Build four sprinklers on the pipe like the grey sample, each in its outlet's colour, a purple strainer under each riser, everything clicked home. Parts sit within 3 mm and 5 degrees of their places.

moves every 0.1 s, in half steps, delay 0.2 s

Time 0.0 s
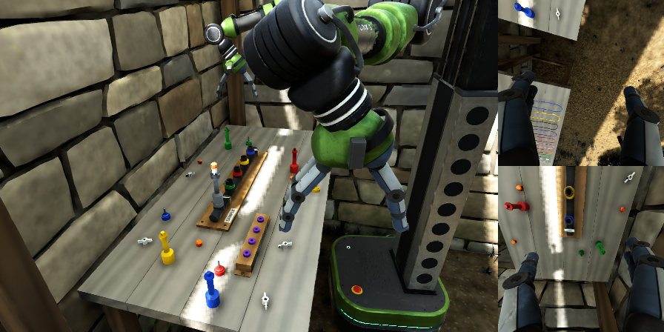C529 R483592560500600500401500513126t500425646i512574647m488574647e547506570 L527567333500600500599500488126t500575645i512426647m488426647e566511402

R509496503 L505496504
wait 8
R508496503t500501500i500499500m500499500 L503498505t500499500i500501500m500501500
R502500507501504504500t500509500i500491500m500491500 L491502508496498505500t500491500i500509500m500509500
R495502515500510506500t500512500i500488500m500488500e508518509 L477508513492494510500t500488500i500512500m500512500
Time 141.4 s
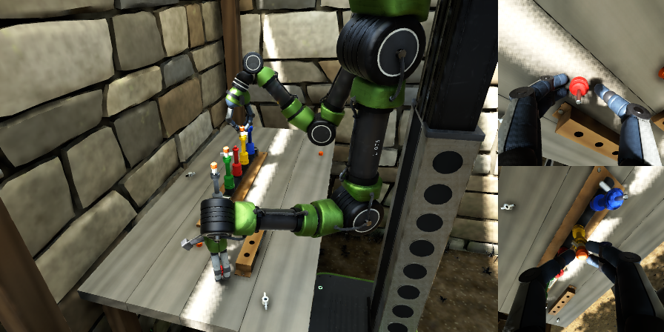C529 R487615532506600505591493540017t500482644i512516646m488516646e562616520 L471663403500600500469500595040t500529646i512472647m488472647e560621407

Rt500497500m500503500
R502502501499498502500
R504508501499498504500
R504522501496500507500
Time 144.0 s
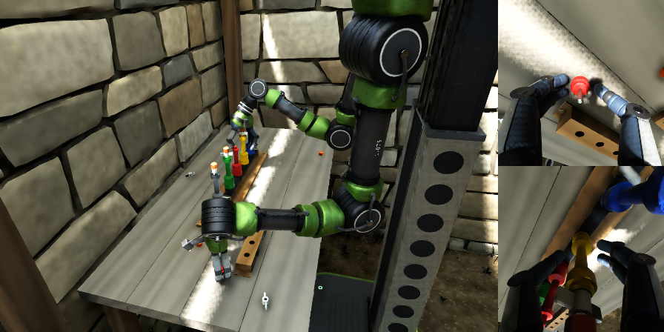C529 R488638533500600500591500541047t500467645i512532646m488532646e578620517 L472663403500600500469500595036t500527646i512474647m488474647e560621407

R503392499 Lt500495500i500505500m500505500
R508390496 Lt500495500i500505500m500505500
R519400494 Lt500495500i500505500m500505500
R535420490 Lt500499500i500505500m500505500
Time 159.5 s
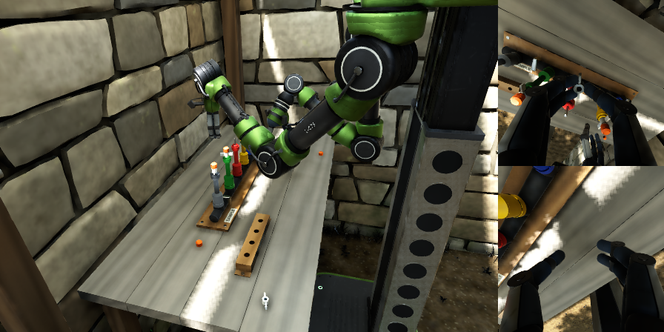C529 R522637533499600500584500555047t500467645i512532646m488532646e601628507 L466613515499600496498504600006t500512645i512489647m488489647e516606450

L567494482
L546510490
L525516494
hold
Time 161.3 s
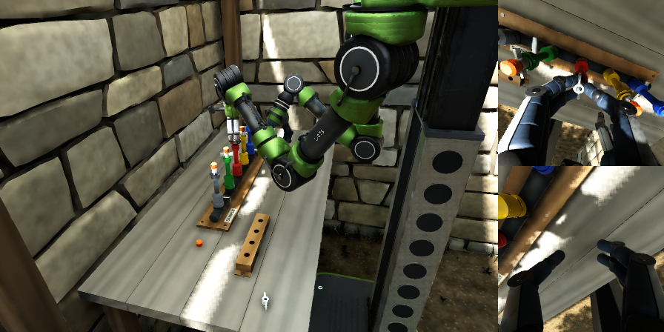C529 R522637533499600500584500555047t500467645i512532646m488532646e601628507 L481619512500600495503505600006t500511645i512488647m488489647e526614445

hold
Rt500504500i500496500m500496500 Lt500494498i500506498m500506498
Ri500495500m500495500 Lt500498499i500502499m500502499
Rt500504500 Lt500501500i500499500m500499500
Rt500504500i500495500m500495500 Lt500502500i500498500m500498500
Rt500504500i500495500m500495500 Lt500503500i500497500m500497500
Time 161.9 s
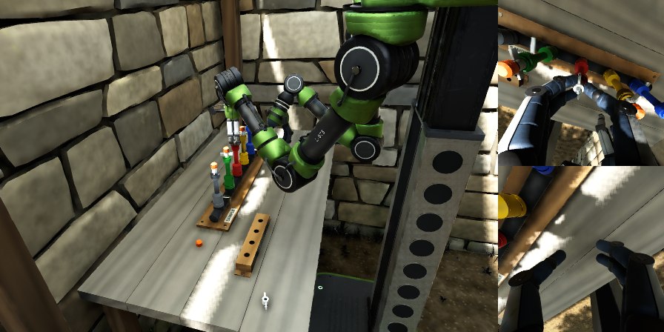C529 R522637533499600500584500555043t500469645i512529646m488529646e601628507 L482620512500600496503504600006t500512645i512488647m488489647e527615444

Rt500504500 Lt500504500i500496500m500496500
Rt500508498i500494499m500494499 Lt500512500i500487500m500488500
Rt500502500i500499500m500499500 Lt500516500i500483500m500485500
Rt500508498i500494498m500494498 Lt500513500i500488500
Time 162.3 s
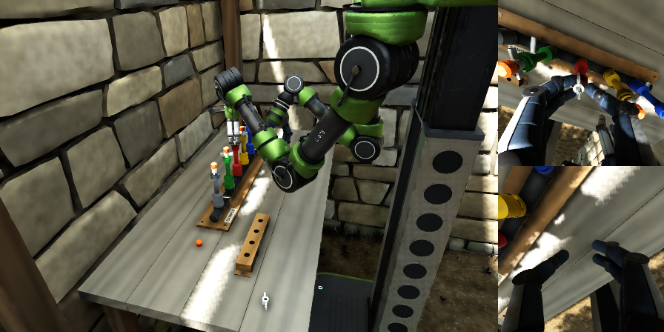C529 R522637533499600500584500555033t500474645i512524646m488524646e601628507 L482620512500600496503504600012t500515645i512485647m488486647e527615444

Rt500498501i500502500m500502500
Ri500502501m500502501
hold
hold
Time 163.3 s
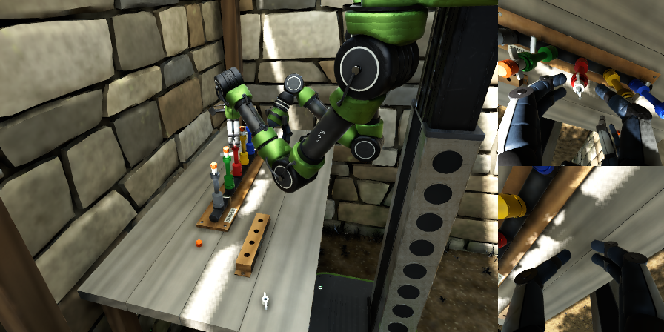C529 R522637533499600500584500555030t500476645i512523647m488523647e601628507 L482620512500600496503504600042t500530646i512471647m488471647e527615444

L459438465500496500500
R499498496 L439438444500492500500
R492500487 L423448422500482500500
R483500473 L416460405500474500500
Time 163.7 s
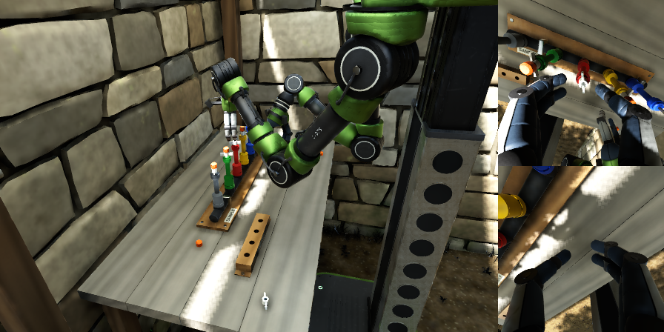C529 R522637533499600500584500555030t500476645i512523647m488523647e601628507 L479611510500600496503504600042t500530646i512471647m488471647e522612447

R474500451500498500500 L417478393500466500500
R464496431 L422490386500462500500
R455492407500496500500 L433504379502458501500
R450488391500494500500 L440516375501456503500
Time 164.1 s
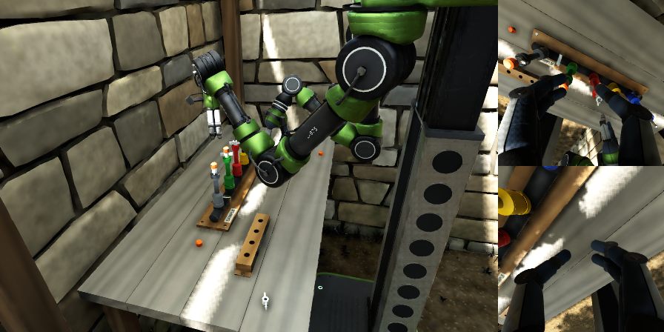C529 R519637529500600500583500555030t500476645i512523647m488523647e600628508 L465604496501600496490504599042t500530646i512471647m488471647e514609442

R445484379500494500500 L452528372499454502500
R445480372500492500500 L463536370499452502500
R446478370498492499500 L476542370500452500500
R447478369497490501500 L486546369500454500500
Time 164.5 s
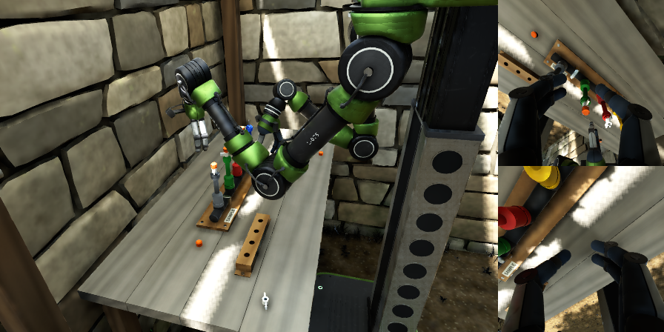C529 R511636513500600501582499558030t500476645i512523647m488523647e596628512 L454606475501600497465503594042t500530646i512471647m488471647e512612432

R446478370497490501500 L499550369500456500500
R444478370497490501500 L509554372499458502500
R441480371499490502500 L521556374499460502500
R439484372500490500500 L528556377499464502500
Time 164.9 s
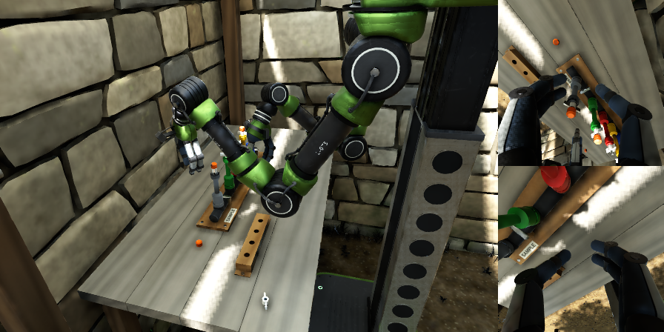C529 R502632491500600500579499562030t500476645i512523647m488523647e584628512 L451614453502600498441503581042t500530646i512471647m488471647e518618421

R436488374500490500500 L538554378499468502500
R434492375498490499500 L546554380499470502500
R430498380497490501500 L555552383499474502500
R427506383497490501500 L563550386499478502500
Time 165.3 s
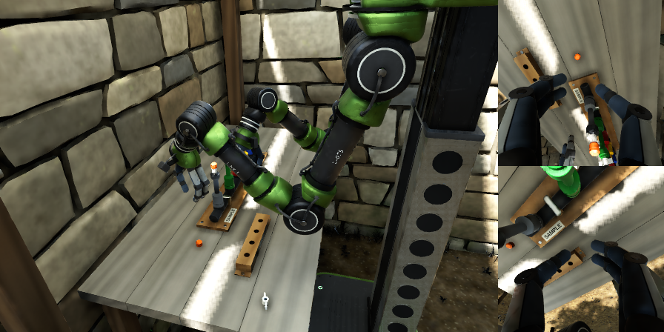C529 R491630469501600501575499566030t500476645i512523647m488523647e569626505 L454623432501600499425502566042t500530646i512471647m488471647e531624411

R421516390497492501500 L571546388499480502500
R414526396499492502500 L578542391500482500500
R409542405499492502500 L585538395500486500500
R408556415499492502500 L590532399500488500500
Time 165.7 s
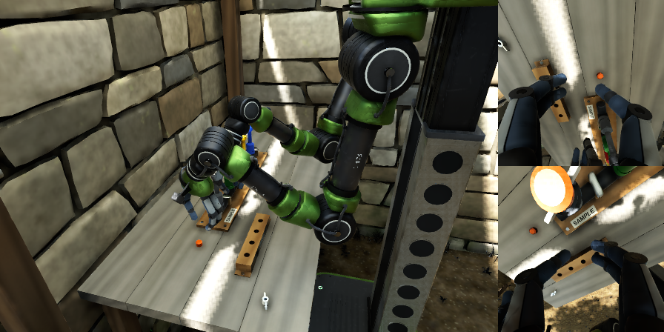C529 R479631449501600501571499570030t500476645i512523647m488523647e556620495 L464632413500600500417501555042t500530646i512471647m488471647e548628406

R413570433497494501500 L597526404498490499500
R420580450497496501500 L600520409498490499500
R437584469497496503500 L602514416
R453582482 L599510423
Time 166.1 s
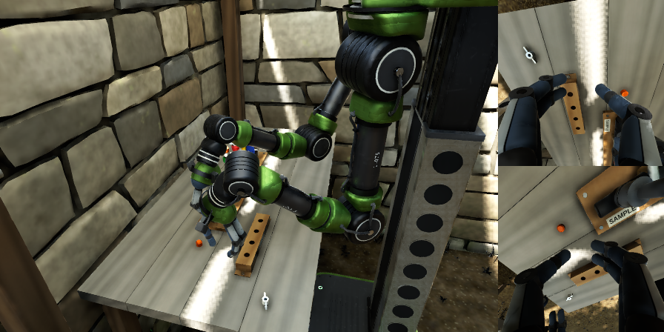C529 R464639434501600501568498573030t500476645i512523647m488523647e545613487 L478638395500600501412500548042t500530646i512471647m488471647e563628408

R473570493 L588510438500498500500
R485554499499498502500 L575510453
R495532503 L552518471
R499516504 L531522483498500499500
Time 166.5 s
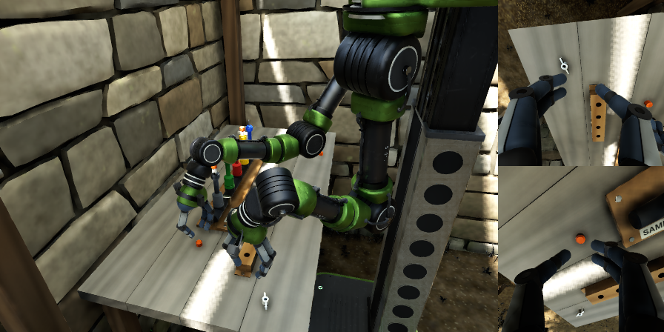C529 R454652429501600500567499575030t500476645i512523647m488523647e540609484 L494640382500600500411500546042t500530646i512471647m488471647e572627416

L515518494
L507510498
hold
hold
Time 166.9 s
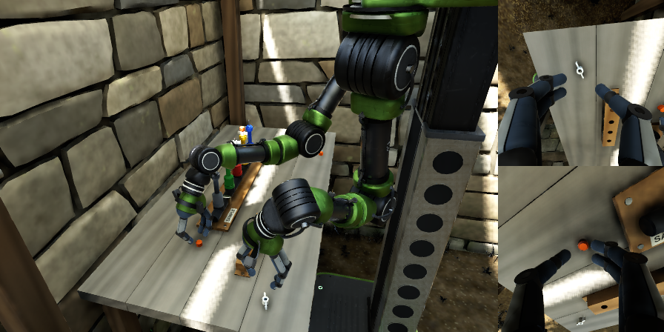C529 R453657429501600500566499575030t500476645i512523647m488523647e540608484 L501644378500600500411500545042t500530646i512471647m488471647e575626421

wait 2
L501498503
R503498503
R505496504 L501498504
hold
R503498503 L503498503
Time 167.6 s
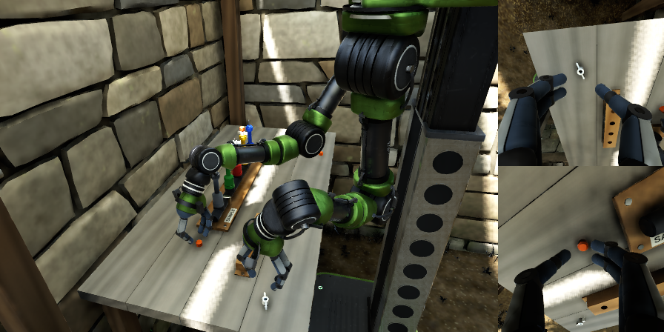C529 R453657429501600500566499575030t500476645i512523647m488523647e540609484 L501644378500600500411500545042t500530646i512471647m488471647e575626421

hold
hold
R502514501
R502530501
R502538501
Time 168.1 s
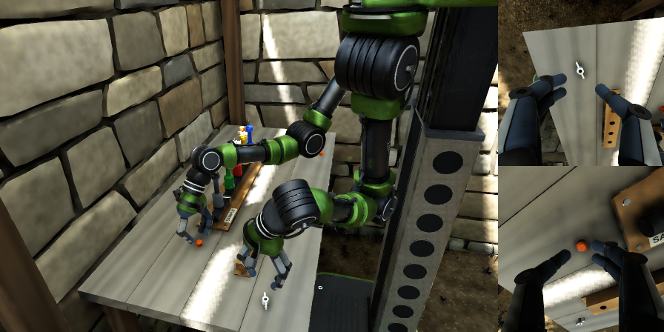C529 R454657429501600500566499575030t500476645i512523647m488523647e540609484 L501644378500600500411500545042t500530646i512471647m488471647e575626421

R502532501
R502520501
hold
hold
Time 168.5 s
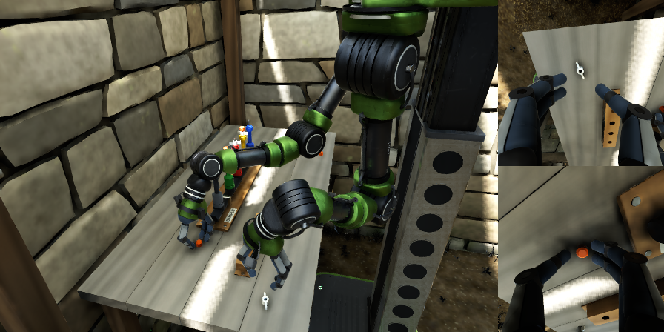C529 R454662429501600500566499575030t500476645i512523647m488523647e540609485 L501644378500600500411500545042t500530646i512471647m488471647e575626421

hold
hold
Rt500504500i500494500m500495500 L502512501
L502526501
Rt500504500i500494500m500494500 L504546501
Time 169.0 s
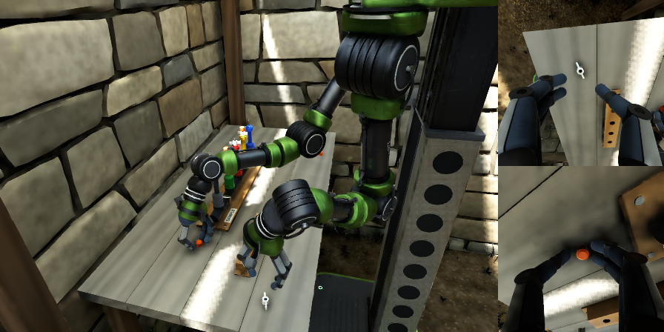C529 R454663429501600500566499575030t500476645i512523647m488523647e540609485 L501644378500600500411500545042t500530646i512471647m488471647e575626421

Rt500504501i500494500m500494500 L504556501
Rt500504501i500494500m500494500 L504556501
Rt500505500i500494500m500494500 L502546501
Rt500506500i500494500m500494500 L502528501
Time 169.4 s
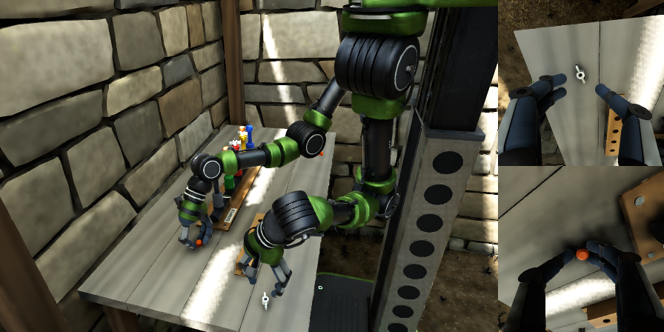C529 R454663429501600500566499575018t500481646i512516647m488516647e540609485 L501652378500600500411500545042t500530646i512471647m488471647e578625423

R501496503t500504500i500494500m500494500
R501482503t500505498i500496498m500496498
R501464503t500513494i500491495m500491495
R501440504t500520489i500486492m500485492
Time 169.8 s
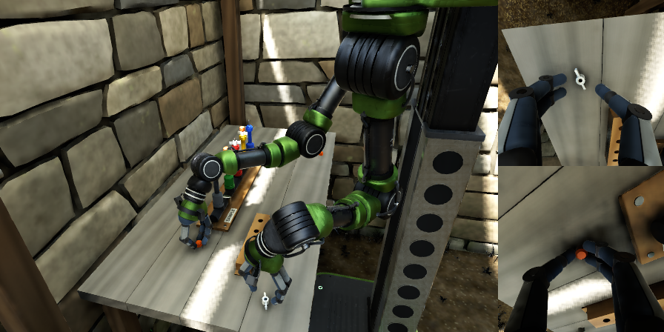C529 R454663429501600500566499575011t500484647i512511648m488512648e540609485 L501657378500600500411500545042t500530646i512471647m488471647e579625425

R500420506500502500500t500521489i500484492m500484492
R499400516500504500500m500483493
R496384524501506498500t500518492
R496372537501506498500i500483493
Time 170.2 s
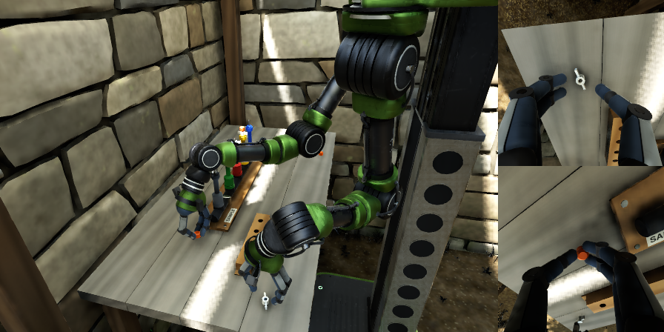C529 R453653430500600500566500575007t500487644i512511646m488512646e540609485 L501657378500600500411500545042t500530646i512471647m488471647e579625425

R495370547503508499500
R497372560503510499500
R501380572503512497500
R505390586503512497500
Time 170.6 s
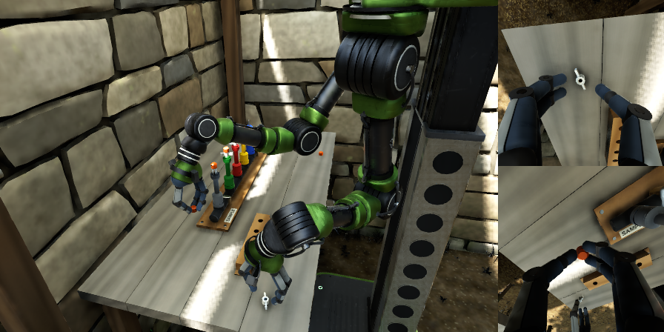C529 R452633436501600501569499572007t500487644i512511646m488512647e537607485 L501657378500600500411500545042t500530646i512471647m488471647e579625425

R510400598503514497500
R518416611503516497500
R526430620501518496500
R534448625501518496500
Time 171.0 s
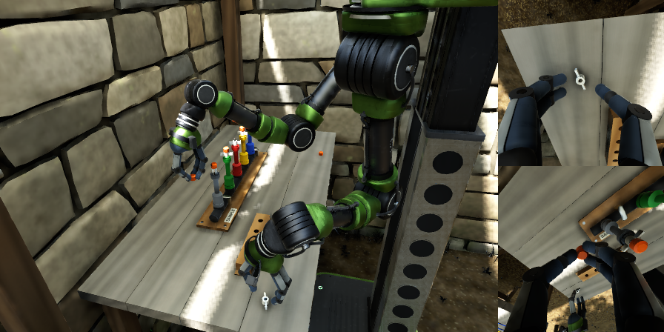C529 R453615450502600502575497567007t500487644i512511647m488511646e533604488 L501657378500600500411500545042t500530646i512471647m488471647e579625425

R541464630503518499500
R550480630503518497500
R556492630503518497500
R561502628501518496500
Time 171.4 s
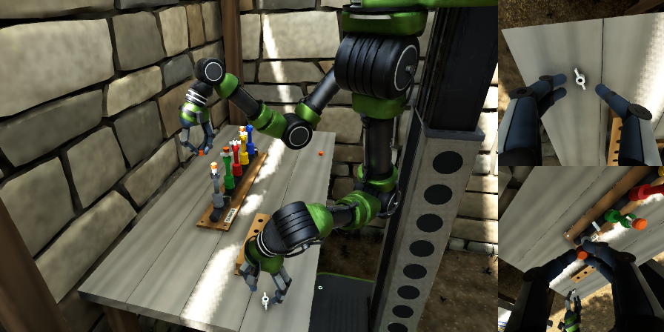C529 R458606471503600502581496558007t500487644i512511647m488511646e532606496 L501657378500600500411500545042t500530646i512471647m488471647e579625425

R564510624501516498500
R568514619503512499500
R569516609503508499500
R564514593i500482491
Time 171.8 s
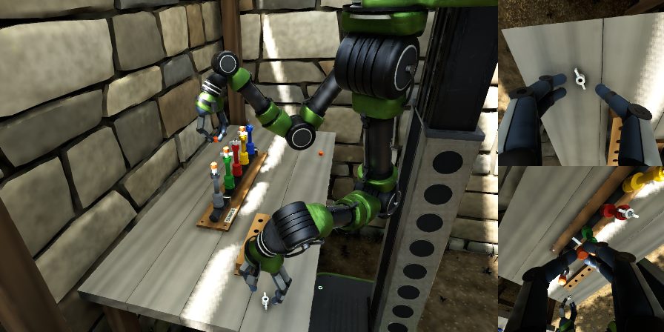C529 R468606492505600502587495550007t500487644i512511647m488511646e538612506 L501657378500600500411500545042t500530646i512471647m488471647e579625425

R557514576
R544512552501502498500
R529514533
R516508516i500485493m500483492
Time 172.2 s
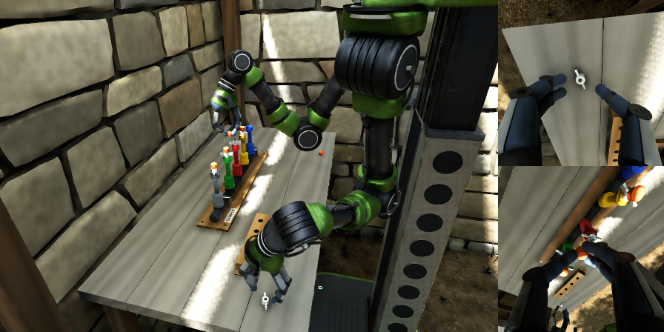C529 R478609508505600502588494548006t500487644i512509646m488511647e546617513 L501657378500600500411500545042t500530646i512471647m488471647e579625425

Rt500512495i500489495m500487494
R504500501i500490495m500488494
R502500501
hold
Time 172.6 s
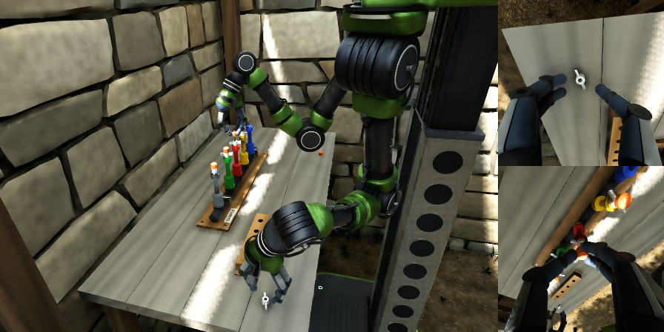C529 R481611511506600502588494547007t500486645i512509646m488511647e549619515 L501657378500600500411500545042t500530646i512471647m488471647e579625425

hold
R504506501501500503500 L503516499
R504514499502500507500 L501532498
R504522499 L503540499
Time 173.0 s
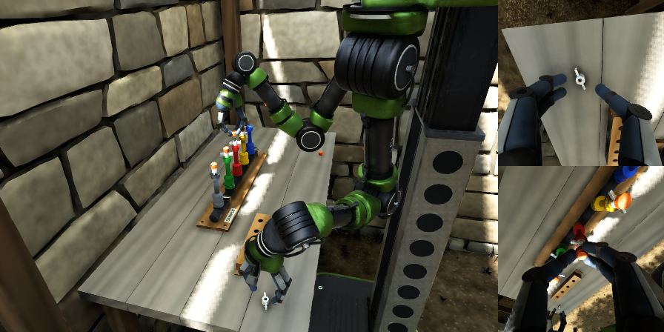C529 R480611511506600503588494547008t500486645i512511646m488511646e549619515 L501657378500600500411500545042t500530646i512471647m488471647e579625425

R504524499 L503532499
R502520501t500514495i500487495 L502520501
R502516501t500514494m500488495
Rt500515494
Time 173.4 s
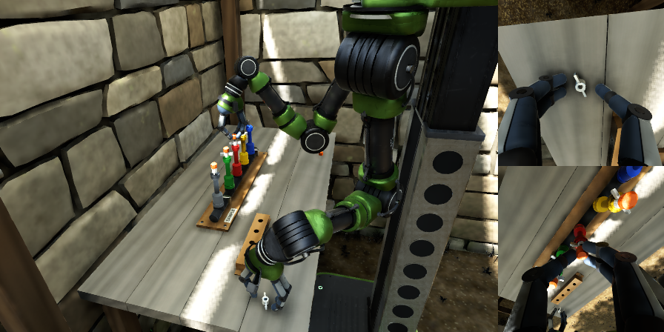C529 R481614511503600503588496547007t500486645i512511646m488511646e553621514 L501663378500600500411500545042t500530646i512471647m488471647e580624426

hold
R502502501t500517493i500485494m500487495
Rt500519491i500483492m500485493
Rm500485494
hold
Rt500510496i500491496m500492497
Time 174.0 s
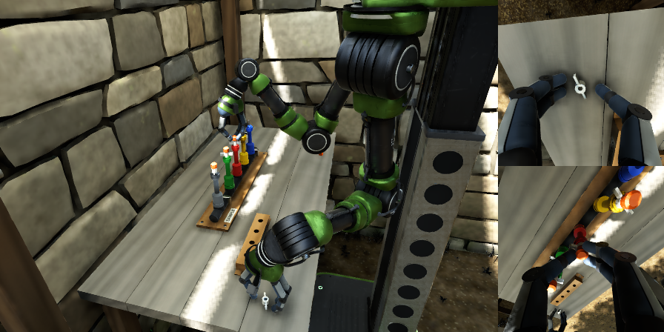C529 R481616511503600503588496547007t500486645i512511646m488510646e554621514 L501663378500600500411500545042t500530646i512471647m488471647e580624426

R502500501t500499500i500500501m500499500
Rt500498500i500501500m500501500
Rt500497500i500503500m500503500
Rt500497500i500504500m500504500
Rt500492500i500510500m500510500
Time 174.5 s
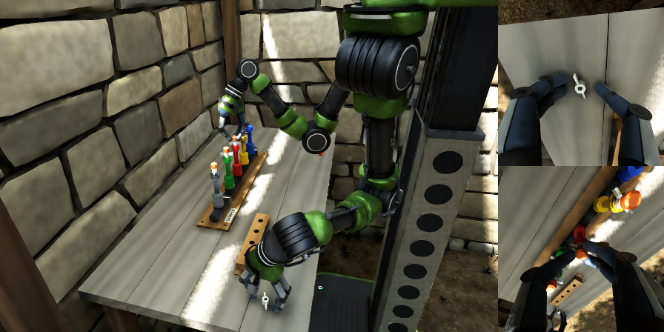C529 R481615511503600503588496547011t500484645i512512647m488512646e554621514 L501663378500600500411500545042t500530646i512471647m488471647e580624426

R502498501t500485500i500518500m500520500
Ri500516500
Rm500512501
hold
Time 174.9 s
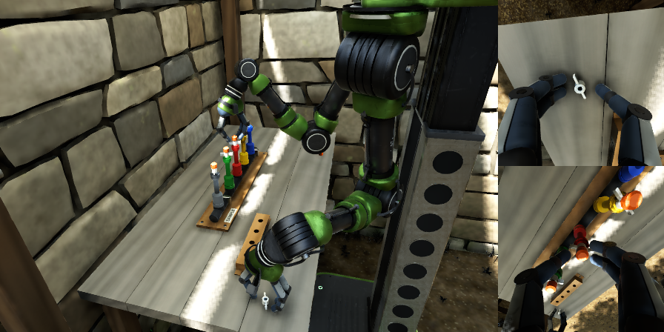C529 R481616511503600503588496547034t500473645i512524647m488524646e554621514 L501663378500600500411500545042t500530646i512471647m488471647e580624426

R502500501
R502504501499500502500
R504516501497500503500
R504530501496500505500t500499501m500499500
R506546502494500504500
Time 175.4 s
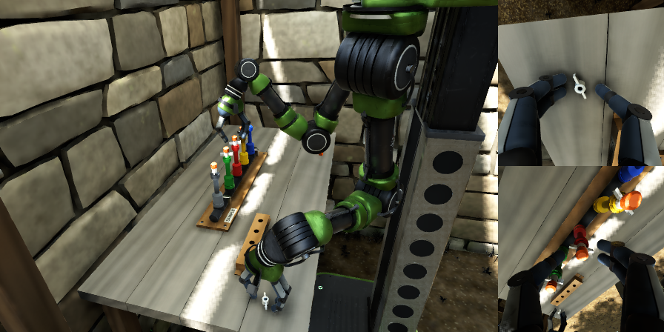C529 R481616511503600503588496547047t500468645i512532647m488533647e554621514 L501663378500600500411500545042t500530646i512471647m488471647e580624426

R506562502
R504572501497500503500
R502576501
R503568499
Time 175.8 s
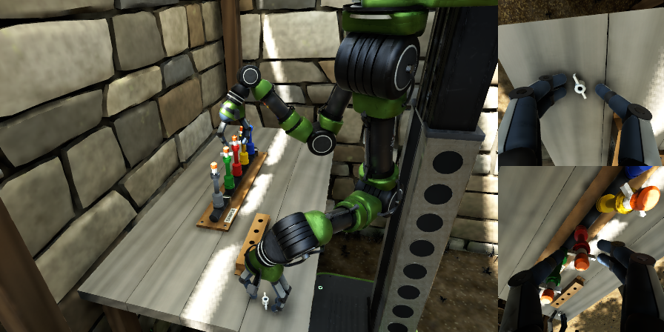C529 R481622511501600501588499547048t500467646i512532647m488532647e561624515 L501663378500600500411500545042t500530646i512471647m488471647e580624426

R503558499
R503544499
R502534501
R504528501
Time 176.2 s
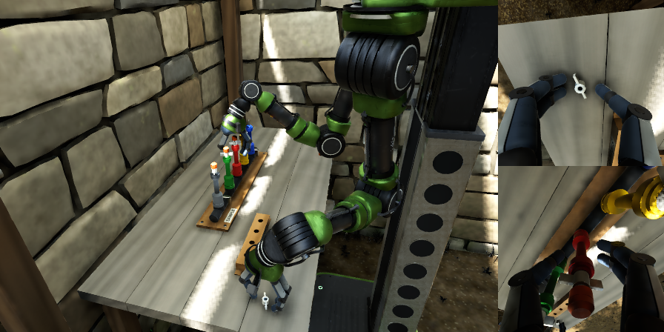C529 R481634511500600500588500547048t500467646i512532647m488532647e569626514 L501663378500600500411500545042t500530646i512471647m488471647e580624426

R502524501
R504528501
R504532501
R504534501
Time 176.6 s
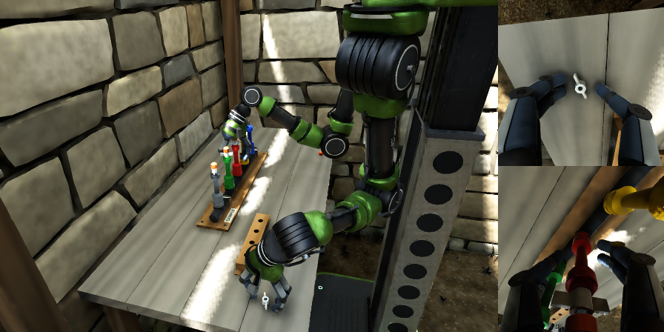C529 R481638511499600500588501547048t500467646i512532647m488532647e571626514 L501663378500600500411500545042t500530646i512471647m488471647e580624426

hold
hold
hold
R504496501 Lt500495500i500506500m500505500
R504460501
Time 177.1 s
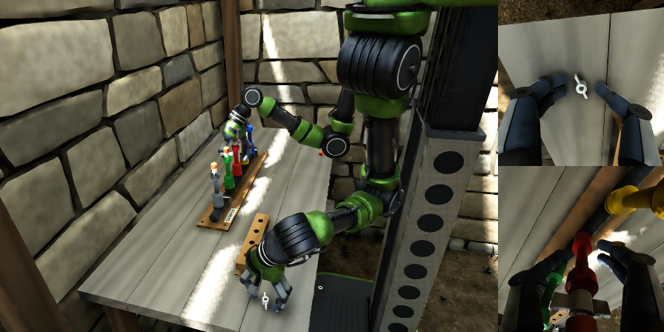C529 R481639511498600500588502547048t500467646i512532647m488532647e571626514 L502663377500600500411500545042t500530646i512471647m488471647e580624426

R502428501 Lt500495500m500505500
R502400501 Lt500495500i500506500m500505500
R504386499 Lt500495500i500506500m500505500
R507384498 Lt500495500i500506500m500505500
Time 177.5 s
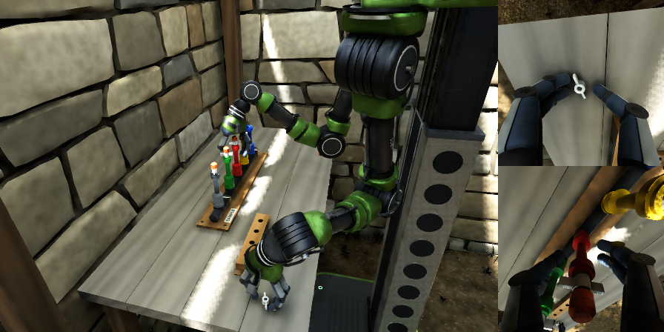C529 R481632511500600500588500547048t500467646i512532647m488532647e568626514 L501663378500600500411500545032t500525645i512476647m488476647e580624426

R515398494500502500500 Lt500495500i500506500m500505500
R526420492500504500500 Lt500495500i500506500m500505500
R545454492499506497500 Lt500495500i500506500m500505500
R561482495499508497500 Lt500495500i500506500m500505500
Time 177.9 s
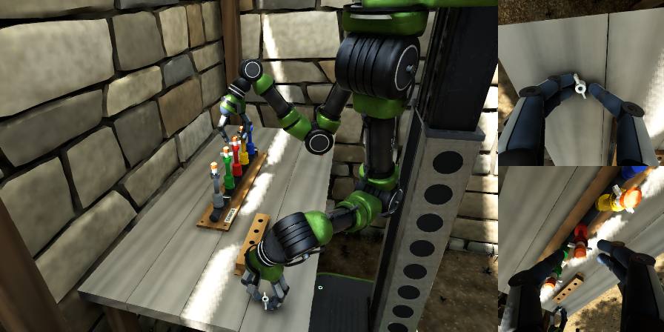C529 R482614510499600500588500547048t500467646i512532647m488532647e557622515 L501663378500600500411500545020t500519645i512483647m488481647e580624426

R579518509501508498500 Lt500495500i500506500m500505500
R592544526500510500500 Lt500495500i500506500m500505500
R598564549500514500500 Lt500500499i500501499m500505500
R594572567500516500500 L502498501t500501500m500505500
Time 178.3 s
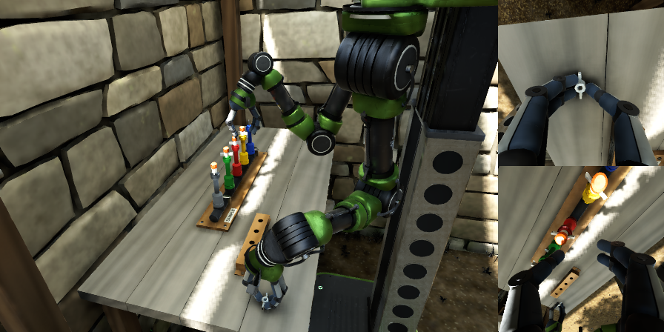C529 R492612510500600500590500543048t500467646i512532647m488532647e559623515 L501663378500600500411500545010t500514646i512488647m488487647e580624426

R587574581500518500500 L502486501m500505500
R581572592500518500500 L499468502m500506500
R579568600500520500500 L494446506t500496499i500503499m500501499
R577562605501520498500 L489432515t500494497i500504499m500502498
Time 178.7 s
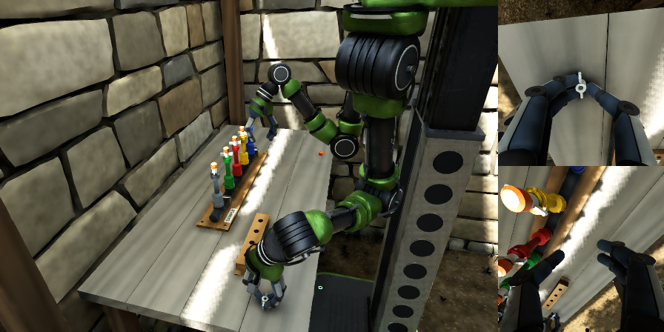C529 R507624522500600500594500534048t500467646i512532647m488532647e581628515 L501662378500600500411500545008t500516646i512488647m488492647e580624426

R574556609503520499500 L478426535500504500500t500495498
R575550611503520499500 L469428557500510500500m500503498
R576542614502520501500 L462436584500518500500t500496499i500506498m500504498
R581536613502520501500 L461448605500526500500
